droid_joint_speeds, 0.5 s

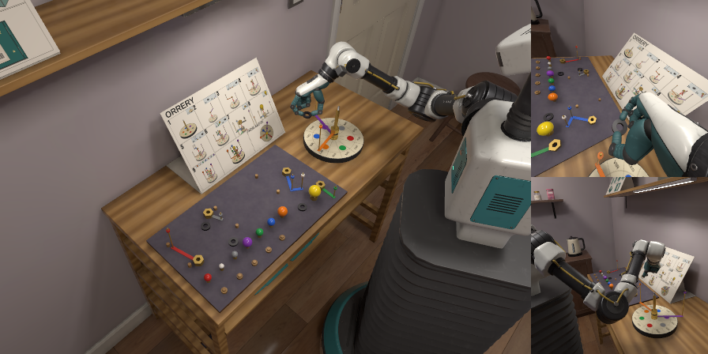R joints 20 48 110 71 -82 13, 487 -317 992, -10 36 -93, 96 26 0, 13, tips 17 27 107, 17 65 108, 6 45 63, -10 43 56, -22 42 51. Torso joints 353. Base. Camera 320 759 1902, 18 -64 -75, -96 -28 0

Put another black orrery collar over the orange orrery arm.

[0.01, -0.01, 0.00, -0.01, -0.01, 0.00, 1.00, 0.000, 0.000, 0.000, 0.000, 0.000, 0.000, 0.000, 0.000, 0.000, 0.000, 0.000, 0.000, 0.000, 0.000, 0.000, 0.000, -0.022, -0.026, -0.416]
